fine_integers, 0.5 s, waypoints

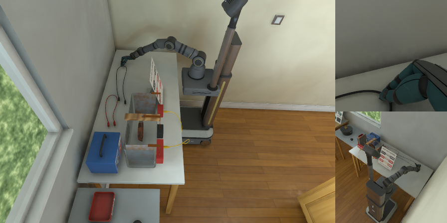R 724 -111 831, 44 64 -63, 82 -57 -1, 0, tips 15 33 106, 15 40 105, 5 38 53. Base. Camera 381 1341 1906, -5 -65 -76, -100 0 7
72354,-11081,83068,-22355,-11609,-10534,0,1455,3291,10563,1474,3983,10453,546,3768,5283,0,0,0

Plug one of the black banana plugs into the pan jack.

65811,-20242,83082,-23102,-11214,-10478,0,1385,4741,10010,1650,2873,9946,546,3720,5325,16,-8,0
